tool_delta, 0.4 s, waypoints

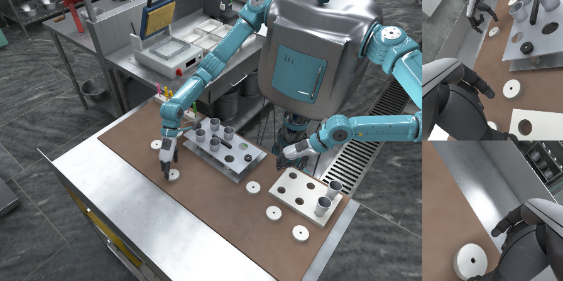R -173 884 682, 0 100 0, -30 0 -95, 46, tips 15 5 124, 15 89 125, 6 43 75. L 254 800 613, 0 100 0, 100 0 3, 40, tips 15 -9 124, 15 -84 126, 7 -43 74. Base. Camera 1798, -2 73 68, 100 2 0

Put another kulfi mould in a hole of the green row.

R500500500t500499500m500500500 L387595512500500495501t500500500i500500500m500500500 B500500500
